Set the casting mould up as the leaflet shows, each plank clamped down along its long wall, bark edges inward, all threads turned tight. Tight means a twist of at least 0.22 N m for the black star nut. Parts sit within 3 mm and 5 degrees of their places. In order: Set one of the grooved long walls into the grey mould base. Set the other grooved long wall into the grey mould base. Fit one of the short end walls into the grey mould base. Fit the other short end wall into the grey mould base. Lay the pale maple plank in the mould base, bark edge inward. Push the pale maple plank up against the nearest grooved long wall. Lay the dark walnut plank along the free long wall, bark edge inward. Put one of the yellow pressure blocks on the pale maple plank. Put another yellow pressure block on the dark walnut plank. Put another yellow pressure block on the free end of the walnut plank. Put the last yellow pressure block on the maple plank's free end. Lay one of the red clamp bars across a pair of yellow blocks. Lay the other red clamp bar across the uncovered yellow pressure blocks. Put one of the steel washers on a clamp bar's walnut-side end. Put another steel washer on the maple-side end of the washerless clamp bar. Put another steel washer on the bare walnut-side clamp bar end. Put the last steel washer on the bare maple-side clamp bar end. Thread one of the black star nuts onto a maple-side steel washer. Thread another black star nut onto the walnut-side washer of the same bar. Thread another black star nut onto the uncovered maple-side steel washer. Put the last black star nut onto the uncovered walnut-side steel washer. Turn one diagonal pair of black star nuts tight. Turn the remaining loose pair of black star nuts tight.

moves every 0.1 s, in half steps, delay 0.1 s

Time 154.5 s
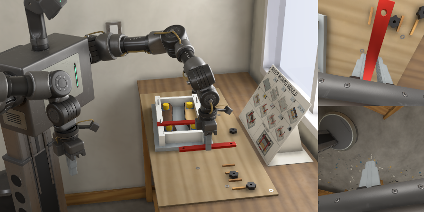C527 R431697522500600500563500422000e382608489 L542726601500600500511500401024e516638653

hold
hold
hold
B500500505
B500500519
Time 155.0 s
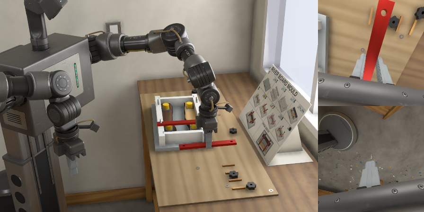C527 R431697522500600500563500422000e382608489 L542725601500600500511500401024e516637654

R501500502 B500500537
L503500505 B500500551
R506498506 B500500555
R503498505 L501500506 B500500548
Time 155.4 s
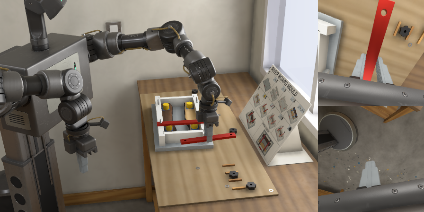C527 R441697527500600501570501428000e396608490 L544725616500600500520500402024e513637666

B500500532
L494496494502500499500 B500500513
R493502492 L496496489 B501500508
B503500514
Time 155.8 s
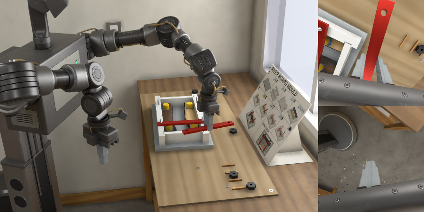C527 R453697535499600500577500436000e411608493 L546726635500600499530500405024e510637680

R499500498 B506500528
R506498506 L503502510 B508500539
B509500549
B510501557
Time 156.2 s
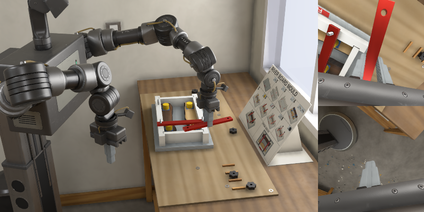C527 R461697538500600501581500442000e423608494 L547725644500600501537501407024e508637688

R498500501 L498496501 B512501565
B513501571
R501500502 B514501575
L500502504 B514501578
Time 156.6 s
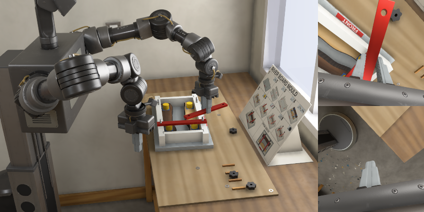C527 R482697554500600500591500458000e453608504 L547725675500600501554500416024e501636710

R500498504 B515501581
B515501581
B515501579
B514501577
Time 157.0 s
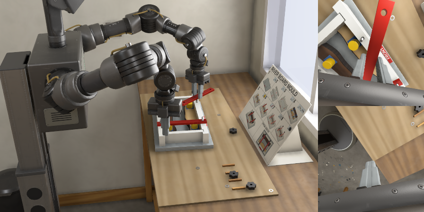C527 R503697577499600500597501477000e488608524 L541726708500600500570500428024e486637735

B513501573
B513501568
B512501561
L500498500 B510501552
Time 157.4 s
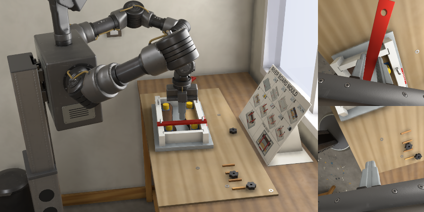C527 R518697604499600500600501500000e516608549 L526725741500600500584500446024e467637755

B508501544
L500496496 B506501533
R499500494 B504500523
L501498495 B502500512
